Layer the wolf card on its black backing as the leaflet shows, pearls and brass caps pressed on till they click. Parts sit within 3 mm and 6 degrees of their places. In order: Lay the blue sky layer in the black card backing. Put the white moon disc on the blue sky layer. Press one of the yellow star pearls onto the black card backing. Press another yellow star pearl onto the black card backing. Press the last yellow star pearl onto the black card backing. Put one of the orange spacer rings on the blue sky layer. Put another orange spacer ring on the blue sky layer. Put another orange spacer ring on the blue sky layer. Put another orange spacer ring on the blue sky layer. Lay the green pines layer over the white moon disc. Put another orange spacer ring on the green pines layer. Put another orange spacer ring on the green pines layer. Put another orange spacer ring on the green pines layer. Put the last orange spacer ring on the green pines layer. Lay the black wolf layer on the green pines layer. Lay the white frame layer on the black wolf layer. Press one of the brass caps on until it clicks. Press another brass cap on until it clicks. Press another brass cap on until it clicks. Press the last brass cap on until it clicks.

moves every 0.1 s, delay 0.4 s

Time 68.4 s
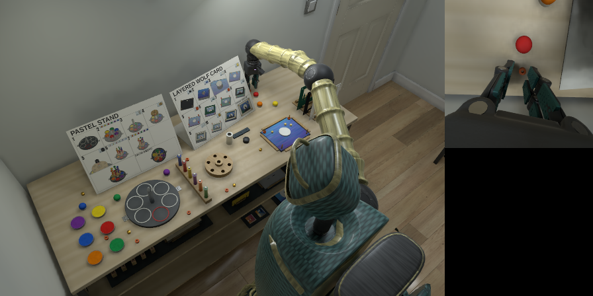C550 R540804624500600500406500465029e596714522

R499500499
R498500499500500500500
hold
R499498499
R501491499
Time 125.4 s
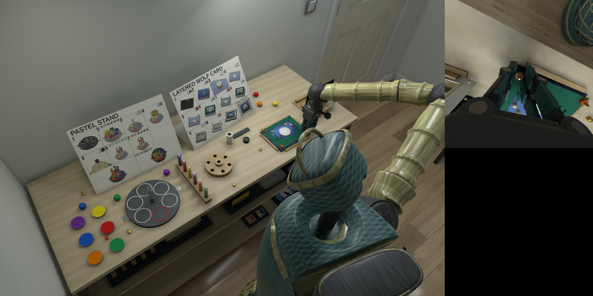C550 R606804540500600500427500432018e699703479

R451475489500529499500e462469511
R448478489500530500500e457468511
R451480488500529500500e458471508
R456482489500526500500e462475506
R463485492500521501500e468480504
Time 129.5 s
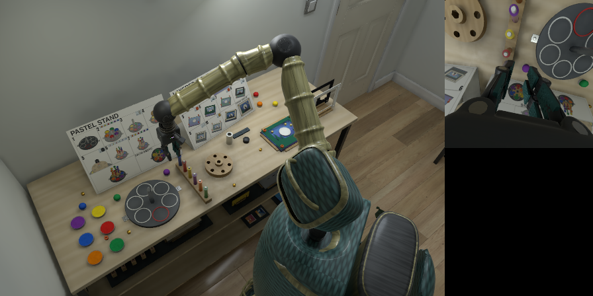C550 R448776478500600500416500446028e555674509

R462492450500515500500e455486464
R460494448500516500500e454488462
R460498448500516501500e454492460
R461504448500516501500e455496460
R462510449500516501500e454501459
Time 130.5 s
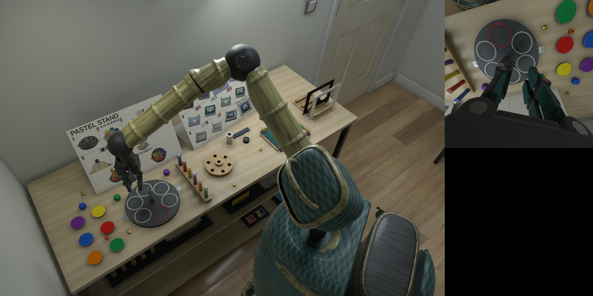C550 R414774433501600501400501492028e514664475

R469531459500513501500e464523461
R474530467500511501500e471522468
R480527476500508501500e478519476
R489521487500504501500e486514487
R496514495500502501500
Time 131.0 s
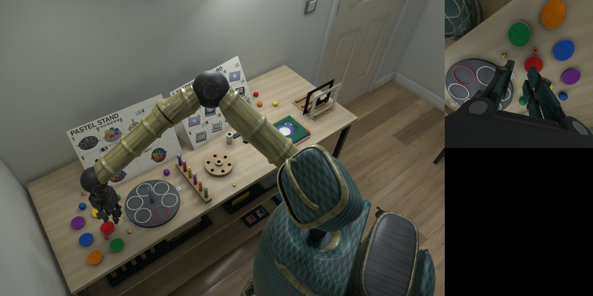C550 R395789407501600500402501520028e490673451

R499507500
hold
hold
hold
hold
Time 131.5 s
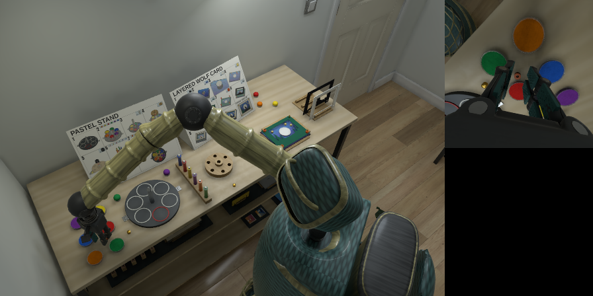C550 R386802395501600501405501532028e479683439

hold
R500500501
hold
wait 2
R500501499500500500493
R500503499
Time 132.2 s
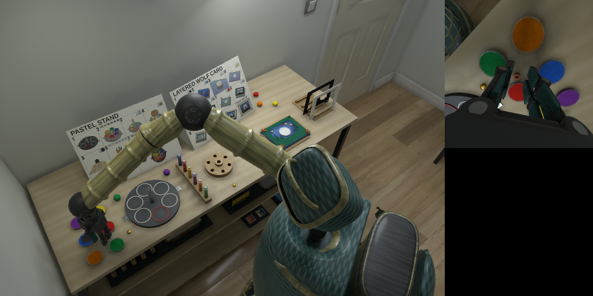C550 R386803396500600500405500532028e479683440

R500505498
R500505498
R500505498
R500506499
R500506499
R500505499
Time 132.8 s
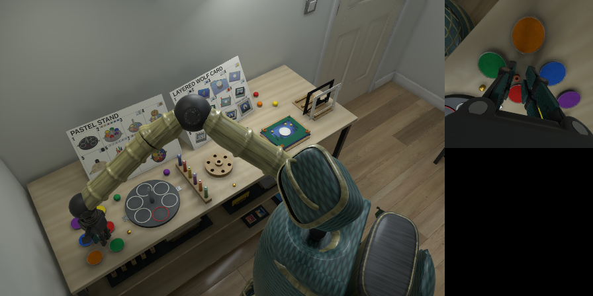C550 R386804395500600500405500532022e478684439

R500505499
R500505500
R500504500
hold
hold
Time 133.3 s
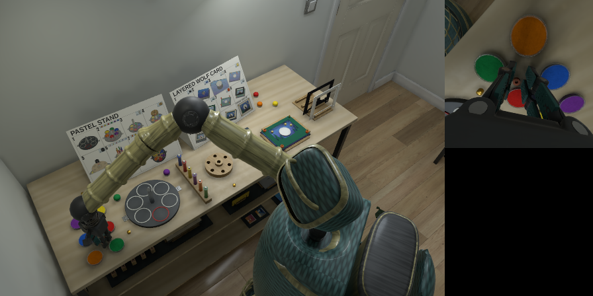C550 R386807395500600500405500532022e477685438

hold
R500500500500500500489
hold
hold
hold
hold
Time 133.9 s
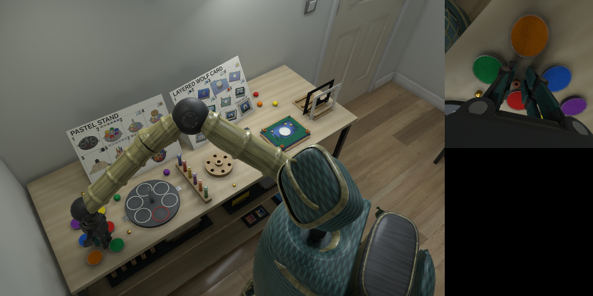C550 R386809395500600500405500532021e476686438

R500500500500500500495
R500500500500500500504
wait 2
R501492502500499500500
R503484506500498500500e508492510
R510478519500493500500e515488522
R517476534499488500500e522484533
R523477545499484500500e528484542
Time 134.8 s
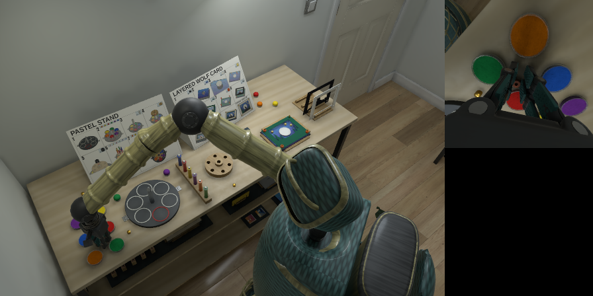C550 R386809395500600500405500532015e476686438

R526480551500482500500e532487547
R527482553500481499500e533491548
R527481554500481499500e535493546
R527481554500481499500e537495545
R527481554501481499500e538497543
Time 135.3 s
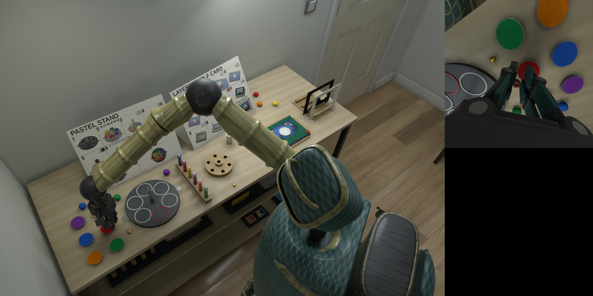C550 R394797411499600500401499512015e486679452

R526481554501481500500e539498541
R527482553500481499500e540501539
R526482552500481499500e540503536
R524483549501482499500e538504532
R521486541501485499500
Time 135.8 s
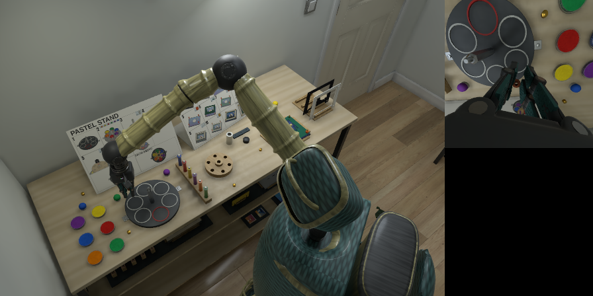C550 R408786441499600500403499476015e506675478

R516490532500489499500
R510493521500493500500
R506495512501495500500
R503497505
R500499501
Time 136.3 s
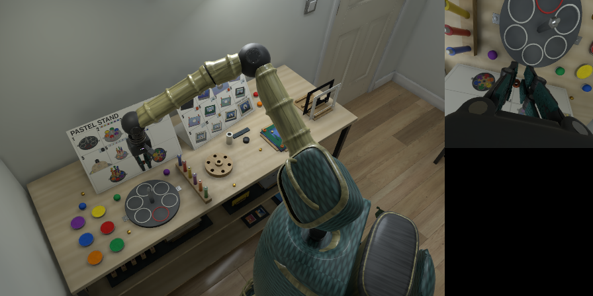C550 R421778467500600500415499447015e527676497

hold
hold
hold
hold
R500500499
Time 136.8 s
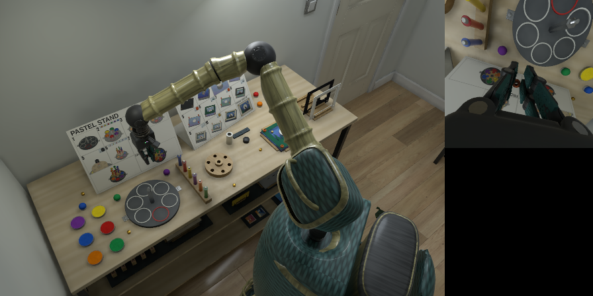C550 R423776472500600500419500442015e532676500

R500500498
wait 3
R500500501 B500500498
B500500489
B500500476
R502499501 B500500464
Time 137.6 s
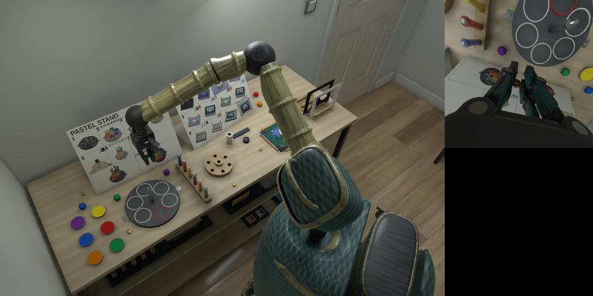C550 R423776472500600500419500442015e532676500

B500500453
R501499501 B500500444
Re502503504 B500500436
R501500500 B500500429
B500500425
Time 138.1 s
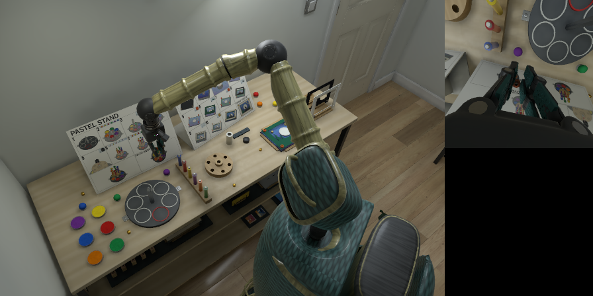C550 R435776485500600500414500449015e543676502

R501499499 B500500424
B500500426
B500500429
B500500433
B500500440
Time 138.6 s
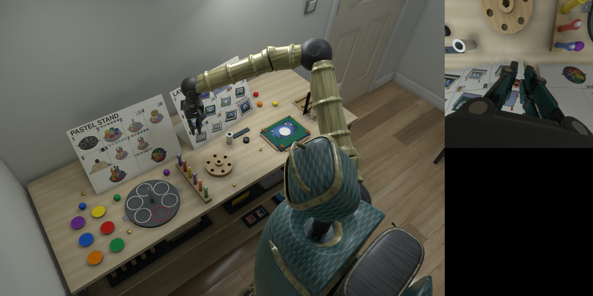C550 R475776517500600500404500473015e583677507

B500500450
B500500460
R498500500 B500500472
R498500500 B500500484
R497500499
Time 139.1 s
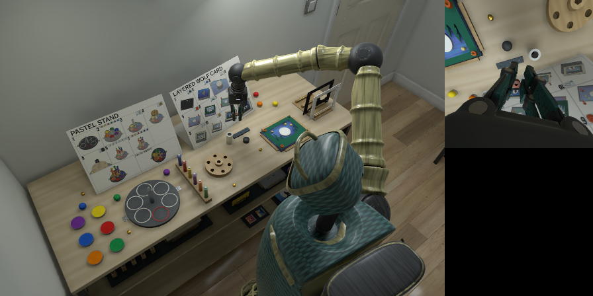C550 R521776537500600500400500498015e624677499

hold
hold
hold
hold
R506502502500497500500
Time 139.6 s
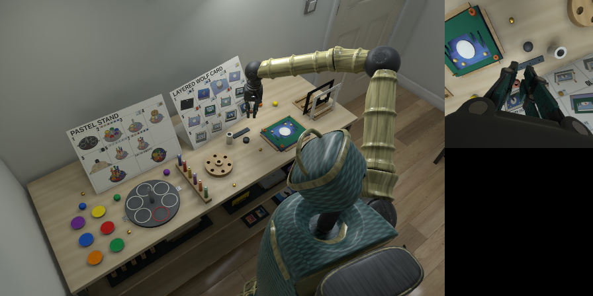C550 R534776540500600500400500505015e637677494

R514504505500493500500
R528508511500488500500
R540513516500482500500e535518503
R549516520500477500500e544525503
R555518523500474500500e547526501
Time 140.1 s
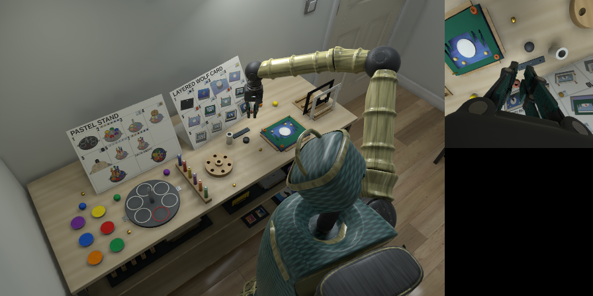C550 R536777541500600500400500502015e638677494

R558518523500473500500e546526498
R557518522500473500500e543525496
R555518521500475499500e538524495
R551517520500477499500e534522494
R541517517500481499500e526520495
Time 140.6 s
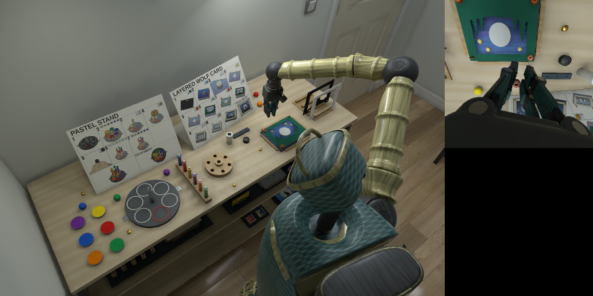C550 R561785552499600500407499462015e658687496

R530516512501485500500
R517515506501491499500
R507512502
R501506501500499500500
R500501500
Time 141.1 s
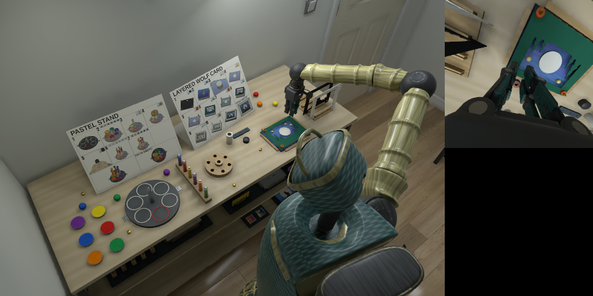C550 R588795563499600500432499427015e678700493

R500499500500500500500
hold
hold
hold
R499503498
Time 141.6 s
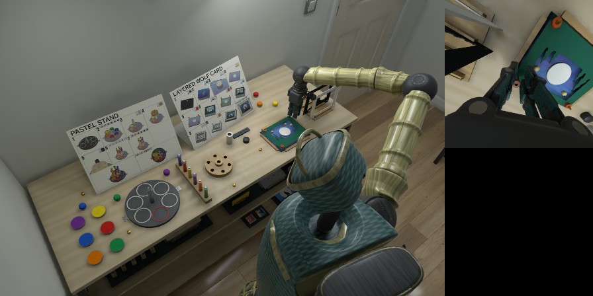C550 R591799564500600500436500423015e681703493

R498506498
R498508498
R499509499
R500510499
R500508500
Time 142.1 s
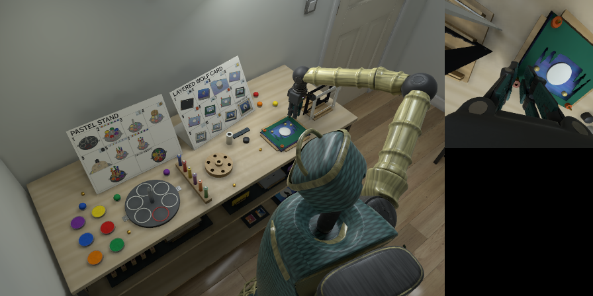C550 R591800564500600500436500423015e680703493

R500505500
hold
hold
hold
R500499499500500500510
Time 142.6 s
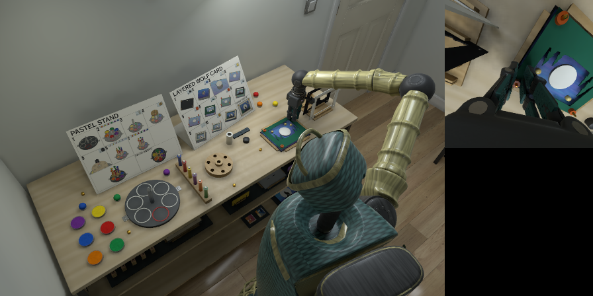C550 R591804564500600500436500423015e680705494

R500499499500500500508
hold
R499500500
R499496500501501500500e501501500
R499488500502502500500e504497497
R499482499507507499500e507490492
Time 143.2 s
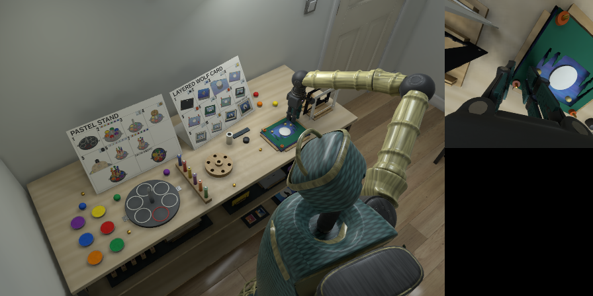C550 R591805563500600500436500423024e680705494

R499481499515515499500
R498483500521521499500
R498487500523524499500e497476490
R498490499524525498500e491478494
R499491499524525498500e484480499
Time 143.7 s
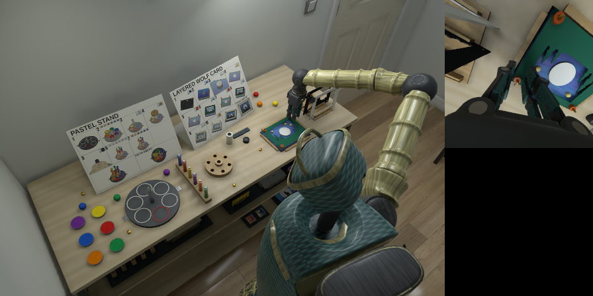C550 R591801564500600505432504427023e681703492

R499491499525526499500e477481503
R499491499525526499500e470484507
R498490499525526498500e463488511
R499490500526527498500e456491515
R499491499526527498500e451494517
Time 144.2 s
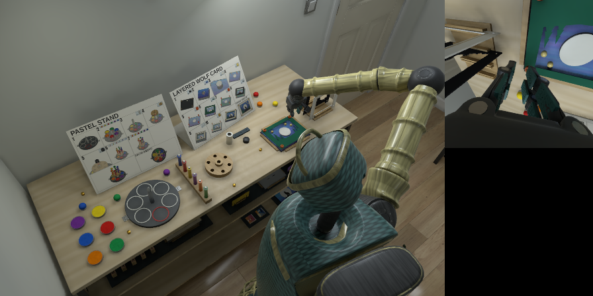C550 R590794564513589544409528470023e679691488

R499491498526527498500e448498518
R499491498525527498500e447503518
R499491498525527498500e448507517
R502493500524526497500e450507514
R507496504520521497500e451499507
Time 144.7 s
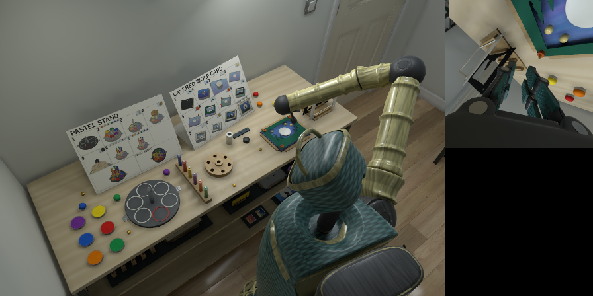C550 R590788563543561567410528532023e659685494

R510499507514515498500e457492501
R511500507507508499500e472490497
R510502505502503500500e490495498
hold
R502501501
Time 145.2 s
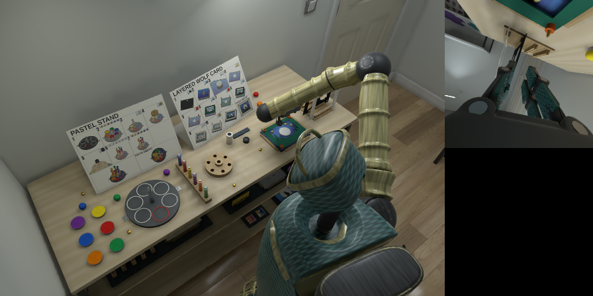C550 R592785564574530560436504577023e633686500

R500500500
hold
R503500500500501500500
R508502504
R513503508
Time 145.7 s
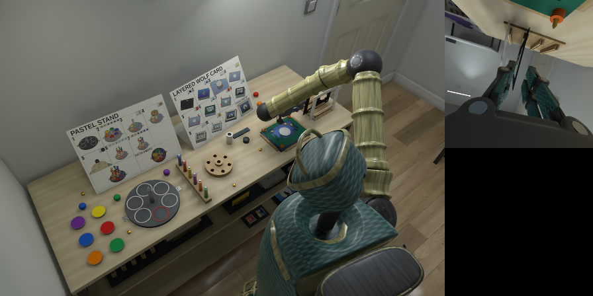C550 R595785566578526556442499581023e626683500

R517504511
R517505511e511505502
R512503508e509505502
R507502505
R503500503
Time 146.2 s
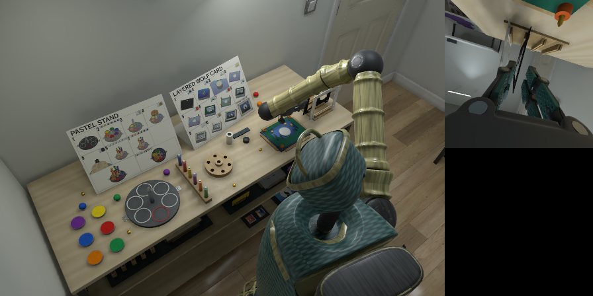C550 R599786568579526555443499582023e628684500

R502500501
hold
hold
R499500500500500500477
hold
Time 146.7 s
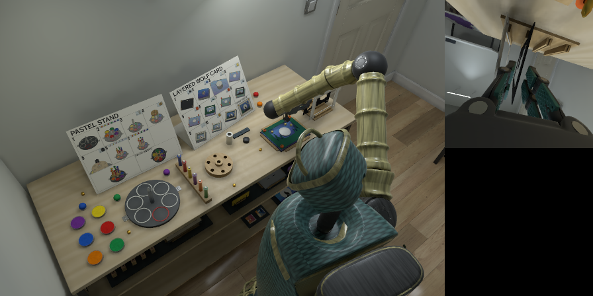C550 R605788572579526555443499582023e631685500

hold
hold
hold
hold
R499491500
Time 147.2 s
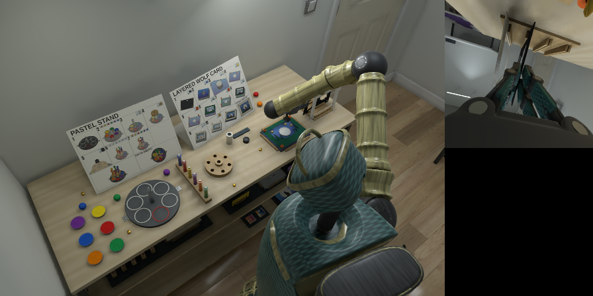C550 R605788572579526555443499582002e632686501

R498483499
R492478494500500500500
R483477488e496488493
R469484479e485492496
R457492471e472495499
R451495466e464496500
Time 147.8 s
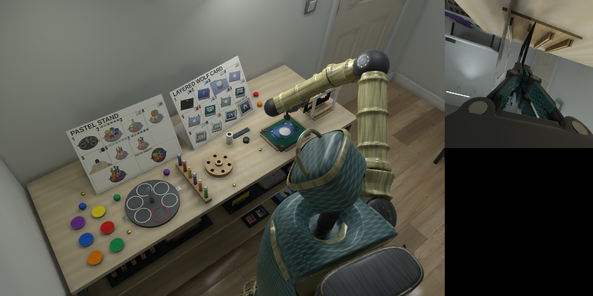C550 R604783572579527555443500582001e632683499

R449495465e462497499
R450497464496500498500e462499499
R453499466490499495500
R465500474482498490500e454487487
R478502481474496486500e448477476
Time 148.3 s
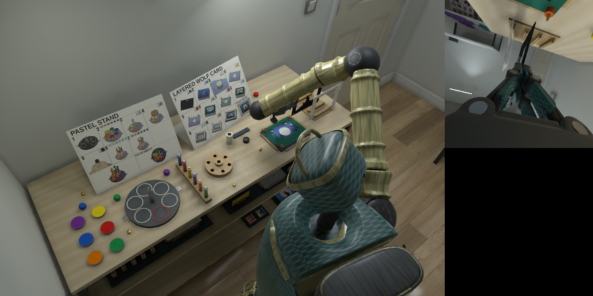C550 R584777557579527556442500582001e622678497

R487502485470495485500e449475471
R490503488470496485500e454481473
R492503490470496485500e470493485
R493504490469496485500e478498490
R494504490469495485500e477500491
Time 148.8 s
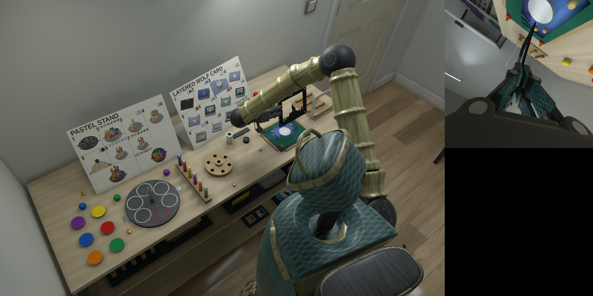C550 R565777543581529551441535573001e598672491

R492503490470495484500e480503495
R492503489470495484500e475504492
R493505490471496485500e475505492
R493506492476496487500e473505490
R495510494482497490500e476507493
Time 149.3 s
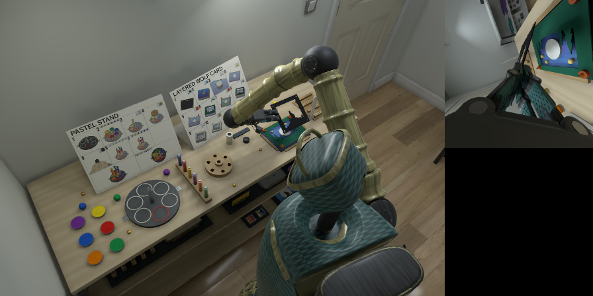C550 R561779537586531540455583532001e580668481

R497512496489498494500e486509500
R500511498495499498500
R501507500
hold
hold
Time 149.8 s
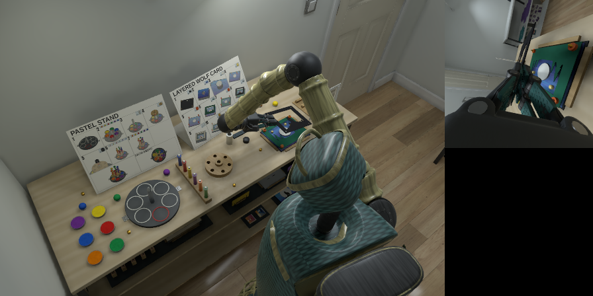C550 R557783532591526534477597489001e566671477

hold
hold
hold
R500507500
R500515500
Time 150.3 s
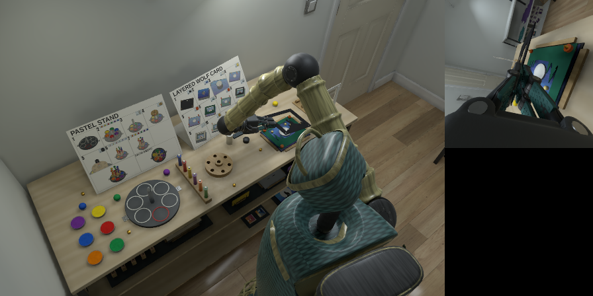C550 R557786532591526534478596486001e565673478

R500517500
R500514500
R500511499e500509506
R500508499e501507506
R500505500e500504503
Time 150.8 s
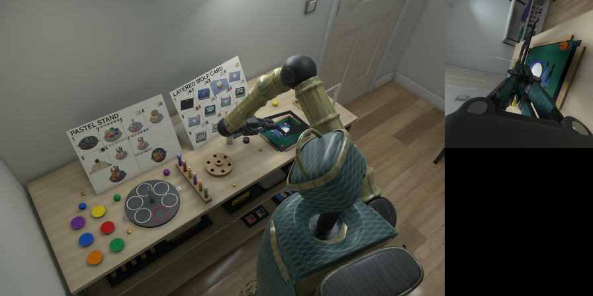C550 R558790532591526533478597486001e564675479

Re500500500
hold
hold
hold
R500504500498500503510
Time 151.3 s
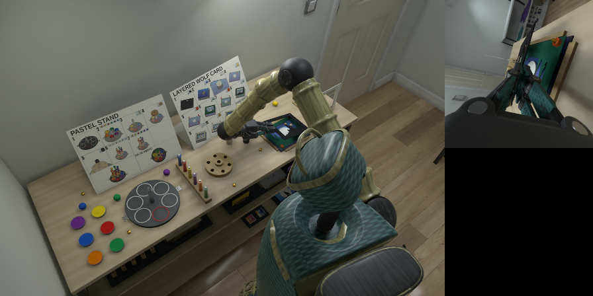C550 R557795532591525533478597486001e562679482

R498507499496500506508
R497510498495500507500
R496510497495500507500
R495510497495500507500
R495508497495500507500
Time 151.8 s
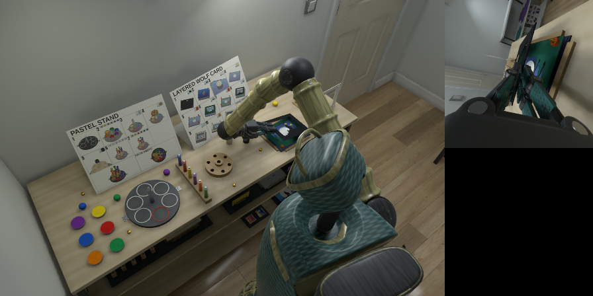C550 R557796532590529533475596484013e563679482

R495506496496500507500
R495504496496500506500e513498505
R493499495e508498503
R492494494
R491492494
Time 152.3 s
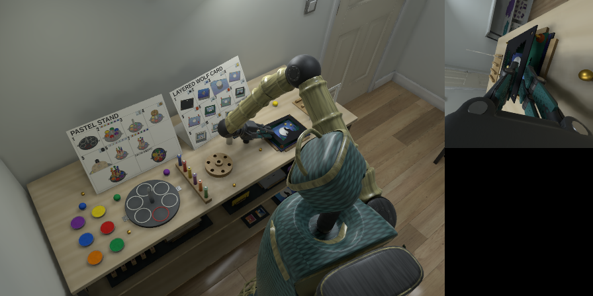C550 R555801531585543529463590476014e569679485

R492492494
hold
hold
R500500500
hold
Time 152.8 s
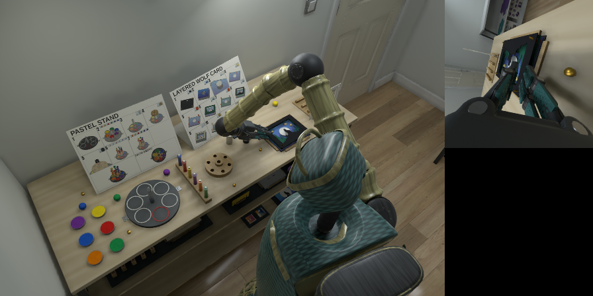C550 R551799528583547528460587473014e571677485

R500498500
R501492500501500501500
R504486502504501502510
R512483506511503504500e512484493
R521484511519506507500e515481492
R529488516526507509500e513480489
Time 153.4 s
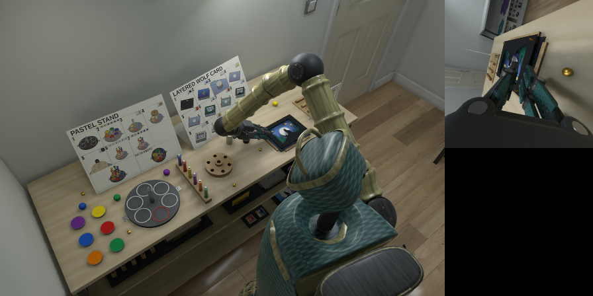C550 R550798527584547528460587473014e571676484

R533491518530508511500e510482489
R534492518531509511500e509484490
R534492518532509511500e506487491
R535494518532508511500e505490492
R535493519532508512500e504492493
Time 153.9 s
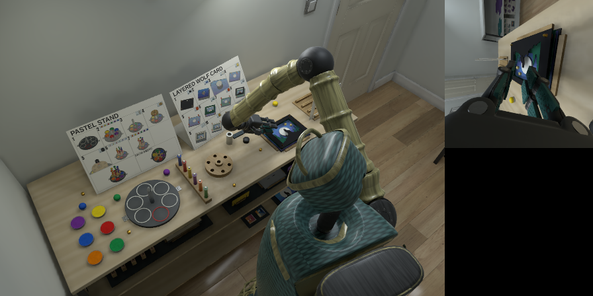C550 R559791532581547535449586501024e577667480

R534493518531509512500e502494496
R534493518531509511500e501497499
R534493518530508510500e502500501
R533495518527507509500e503503503
R530498517521505507500e505504506
